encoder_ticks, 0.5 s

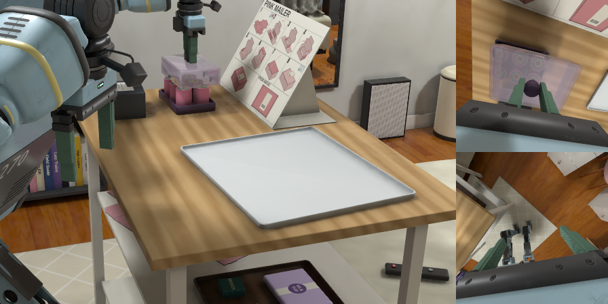R joints 138 53 -64 124 -58 115 -100, 360 -239 288, 0 0 -100, 0 -100 0, 110. L joints 113 118 -73 78 93 -99 0, 168 775 151, 1 0 -100, 63 -78 1, 29. Torso joints 327. Base. Camera 805 -1110 698, -25 89 -38, 96 28 2
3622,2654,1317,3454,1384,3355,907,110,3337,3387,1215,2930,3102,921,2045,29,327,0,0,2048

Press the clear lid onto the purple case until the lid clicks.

3620,2655,1316,3456,1383,3354,907,110,3350,3366,1204,2822,3072,923,1954,21,328,0,0,2048
